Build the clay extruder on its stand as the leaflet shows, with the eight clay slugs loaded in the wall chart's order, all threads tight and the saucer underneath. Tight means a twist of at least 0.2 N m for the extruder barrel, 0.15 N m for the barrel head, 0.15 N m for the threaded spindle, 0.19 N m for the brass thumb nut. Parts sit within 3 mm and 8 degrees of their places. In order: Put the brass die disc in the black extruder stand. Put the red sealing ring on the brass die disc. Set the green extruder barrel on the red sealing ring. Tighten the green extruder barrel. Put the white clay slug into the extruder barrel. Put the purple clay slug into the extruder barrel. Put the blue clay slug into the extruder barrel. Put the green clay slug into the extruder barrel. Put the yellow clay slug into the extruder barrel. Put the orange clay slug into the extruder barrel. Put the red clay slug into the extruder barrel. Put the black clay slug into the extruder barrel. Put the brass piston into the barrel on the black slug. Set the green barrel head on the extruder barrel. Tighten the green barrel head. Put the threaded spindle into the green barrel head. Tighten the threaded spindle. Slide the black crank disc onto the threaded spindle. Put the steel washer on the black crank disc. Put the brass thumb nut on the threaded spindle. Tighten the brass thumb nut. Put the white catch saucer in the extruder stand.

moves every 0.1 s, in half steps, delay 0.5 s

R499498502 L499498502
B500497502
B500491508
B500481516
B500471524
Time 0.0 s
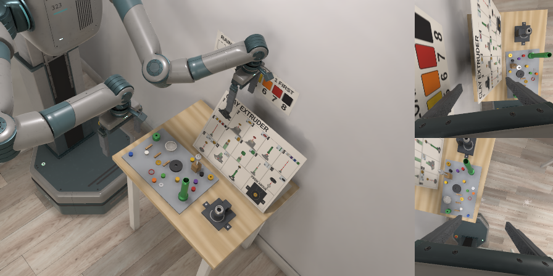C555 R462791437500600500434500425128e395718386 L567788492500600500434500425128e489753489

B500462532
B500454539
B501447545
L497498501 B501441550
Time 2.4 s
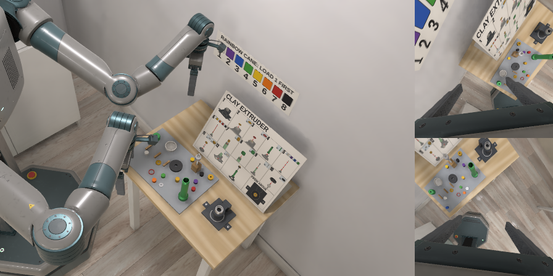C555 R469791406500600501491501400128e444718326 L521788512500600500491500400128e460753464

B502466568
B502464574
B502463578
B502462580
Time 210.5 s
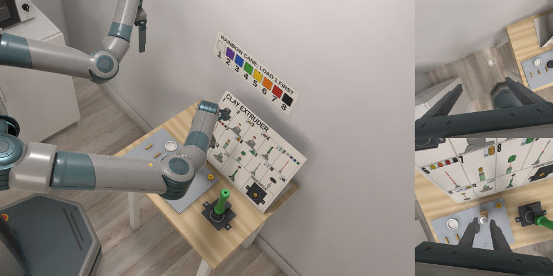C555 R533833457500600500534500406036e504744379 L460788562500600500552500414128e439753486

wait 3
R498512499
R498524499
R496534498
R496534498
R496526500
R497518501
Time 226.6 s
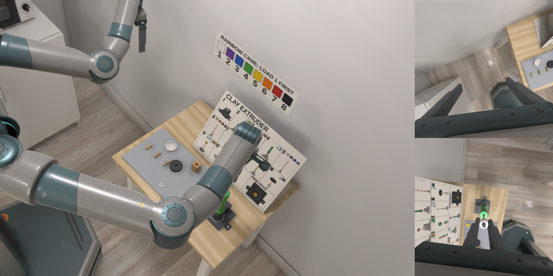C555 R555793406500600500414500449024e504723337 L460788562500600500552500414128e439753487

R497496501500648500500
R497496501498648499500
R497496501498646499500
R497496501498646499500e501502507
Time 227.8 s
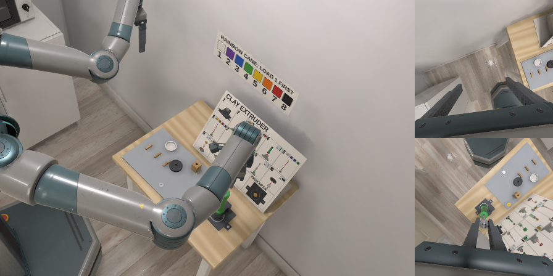C555 R555794406500600500531500595024e504725337 L460788562500600500552500414128e439753487

R498496499498630499500
R498496499500590500500
hold
hold
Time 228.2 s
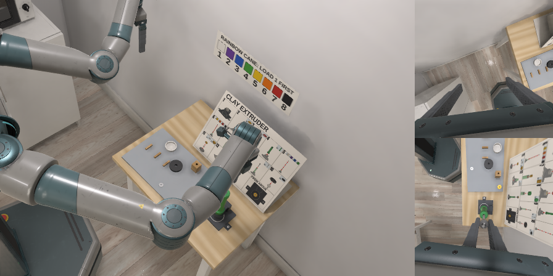C555 R555794406500600500590500543024e504724337 L460788562500600500552500414128e439753487

hold
hold
R497496501500500500510
R497496501500500500508
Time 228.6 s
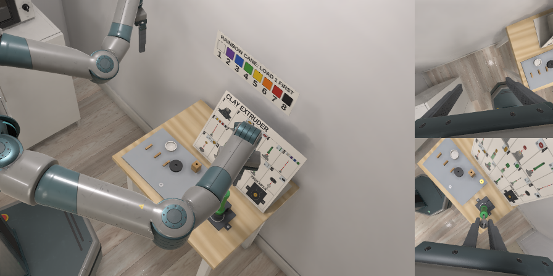C555 R555794406500600500599500487024e504725337 L460788562500600500552500414128e439753487

R496498500500496500500
R496498500500462500500
R496498500500416500500
R496498500500378500500
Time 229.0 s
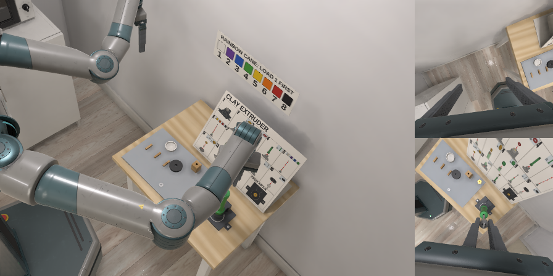C555 R555794406500600500599500485034e504725337 L460788562500600500552500414128e439753487

R497498501500358500500
R497498501501352498500
R497496501501350498500
R496496500500348500500e502490505
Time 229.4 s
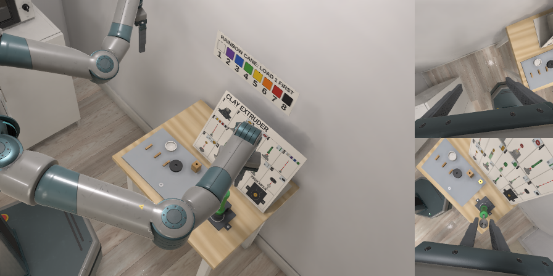C555 R555794406500600500600500501032e504725337 L460788562500600500552500414128e439753487

R496496500500348500500
R497496501500348500500
R497496501500348500500
R497498501500348500500
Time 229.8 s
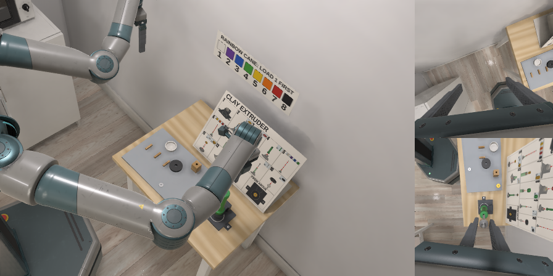C555 R555794406500600500577500564032e504725337 L460788562500600500552500414128e439753487

R497498501500348500500
R496498500500348500500
R495496502500348500500
R496496500500348500500
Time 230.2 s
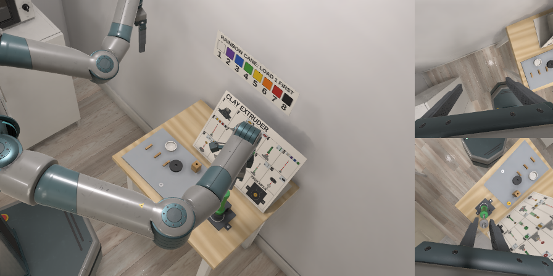C555 R555793406500600500505500600032e504724337 L460788562500600500552500414128e439753487

R497496501500348500500
R497498501500348500500e503494508
R497498501500348500500
R497498501500350500500
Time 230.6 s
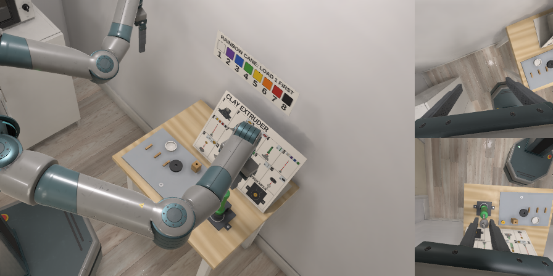C555 R555794406500600500423500563032e504724337 L460788562500600500552500414128e439753487

R497498501499350502500
R497498501499348502500
R497496501499348502500
R496496500500348500500
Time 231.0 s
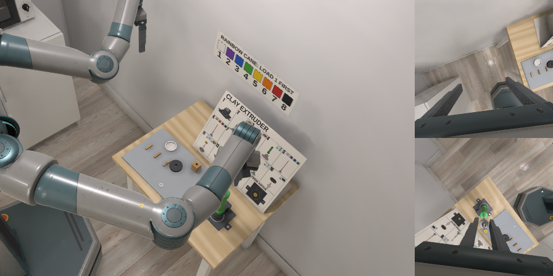C555 R555793406500600500401500485032e504723337 L460788562500600500552500414128e439753487

R496496500500348500500
R496498500500348500500
R497498501500378500500
R497498501500422500486
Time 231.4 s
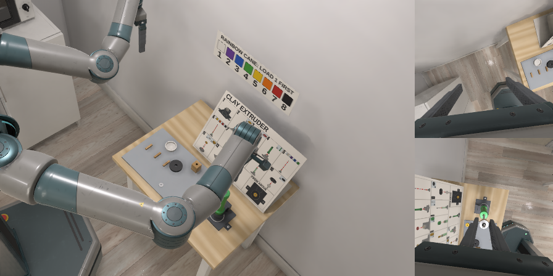C555 R555794406500600500444500417032e504723337 L460788562500600500552500414128e439753486

hold
hold
hold
hold
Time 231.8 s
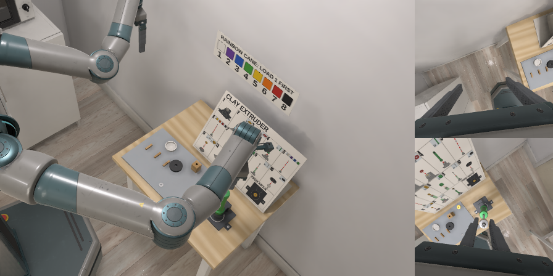C555 R555794406500600500513500401032e504723337 L460788562500600500552500414128e439753486

R497496501500528500493e503494508
R497496501500574500504
R497496501500616500500
R497496501500638500500
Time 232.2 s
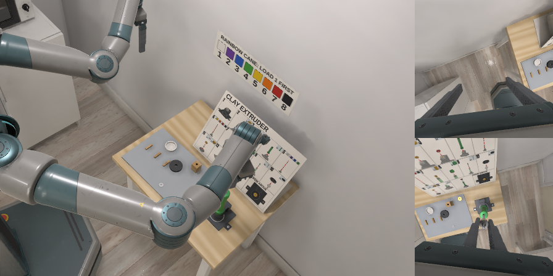C555 R555794406500600500536500407024e504723337 L460788562500600500552500414128e439753486

R497496501500648500500
R496496500501650498500
R496496500499652497500
R497496501498652499500
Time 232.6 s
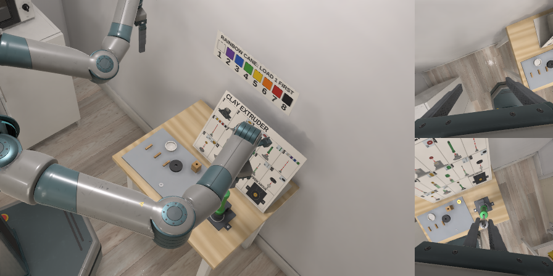C555 R555794406500600500516500401024e504722337 L460788562500600500552500414128e439753487

R497496501500652500500e503502511
R497496501500652500500
R497496501501652498500
R497496501501652498500
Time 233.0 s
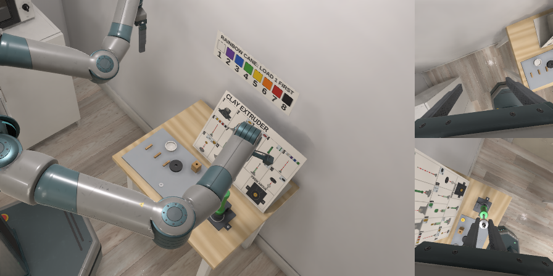C555 R555794406500600500433500426024e504723337 L460788562500600500552500414128e439753487

R497496501499652497500
R497496501498652499500
R497496501498652499500e501500507
R497496501500652500500
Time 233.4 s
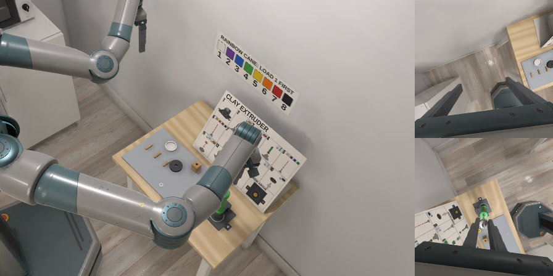C555 R555794406500600500400500500024e504723337 L460788562500600500552500414128e439753487

R497496501499652497500
R497496501499652497500
R497496501498652499500
R497496501500652500500
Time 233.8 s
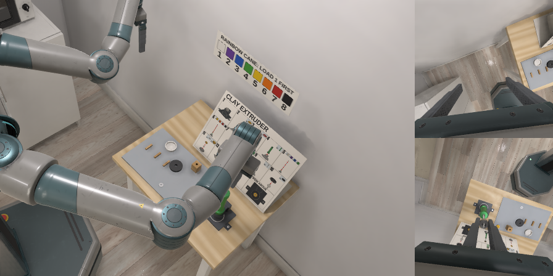C555 R555794406500600500433500574024e504724337 L460788562500600500552500414128e439753487

R497496501500652500500e503502511
R497496501500650500500
R497496501498650499500
R497496501498652499500
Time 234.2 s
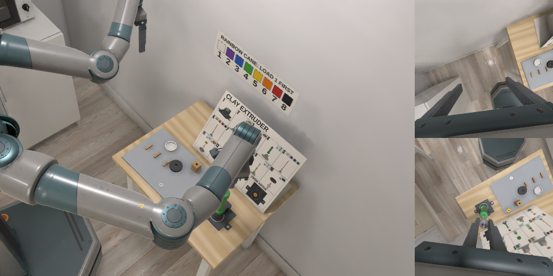C555 R555794406500600500509500600024e504724337 L460788562500600500552500414128e439753487

R497496501498652499500
R498496499500632500500
R498496499500588500500
hold
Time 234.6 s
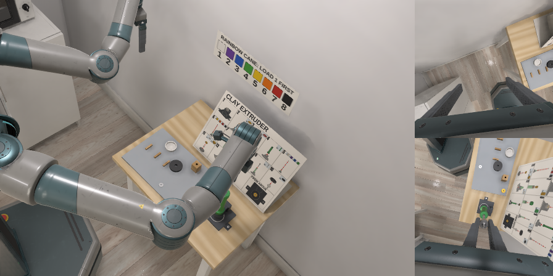C555 R555794406500600500579500561024e504725337 L460788562500600500552500414128e439753487

hold
hold
hold
R497496501500500500510
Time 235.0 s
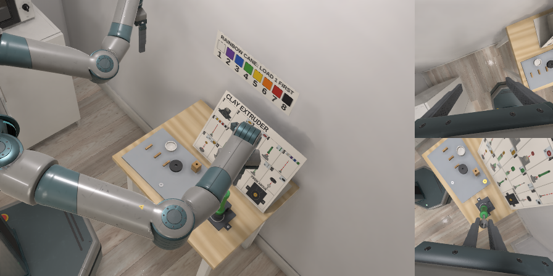C555 R555794406500600500600500497024e504726337 L460788562500600500552500414128e439753486

R497496501500500500508
R496496500500494500500
R495498502500458500500
R496498500500412500500e502492505
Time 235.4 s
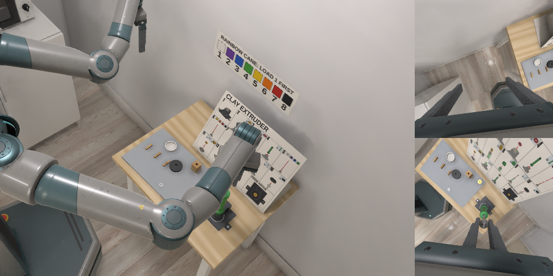C555 R555794406500600500599500485024e504726337 L460788562500600500552500414128e439753486

R496498500500376500500
R497496501501358498500
R497496501500352500500
R497496501500348500500
